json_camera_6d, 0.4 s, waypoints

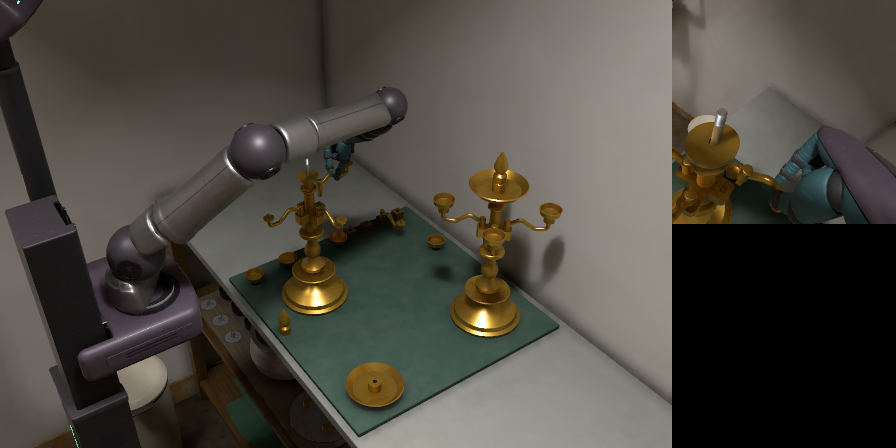R -4 -118 1752, -14 85 51, -66 -47 59, 0, tips 15 36 125, 16 55 126, 6 44 64, -10 42 57, -22 41 52. Base. Camera 1258, -3 -81 -59
{"arm": {"position": [-0.004, -0.118, 1.752], "rotation": [-0.741, 0.250, -0.623, -0.656, -0.465, 0.594], "gripper": 0.000, "thumb": [0.015, 0.036, 0.125], "index": [0.016, 0.055, 0.126], "middle": [0.006, 0.044, 0.064], "ring": [-0.010, 0.042, 0.057], "little": [-0.022, 0.041, 0.052]}, "base": [0.000, 0.000, 0.000]}

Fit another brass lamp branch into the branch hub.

{"arm": {"position": [-0.006, -0.103, 1.745], "rotation": [-0.752, 0.244, -0.612, -0.648, -0.441, 0.620], "gripper": 0.000, "thumb": [0.016, 0.046, 0.122], "index": [0.018, 0.046, 0.123], "middle": [0.006, 0.044, 0.064], "ring": [-0.010, 0.042, 0.058], "little": [-0.021, 0.041, 0.052]}, "base": [0.000, 0.000, 0.000]}
